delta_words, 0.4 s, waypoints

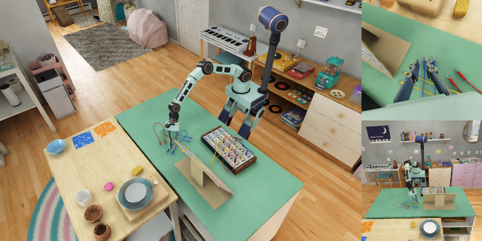R -135 1268 1086, -11 87 -49, -97 1 23, 19. Base. Camera 1342, -4 68 73, 100 6 0

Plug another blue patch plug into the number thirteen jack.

R down 6 away 1 tipnear 2 tipleft 1 open 10 B500500500
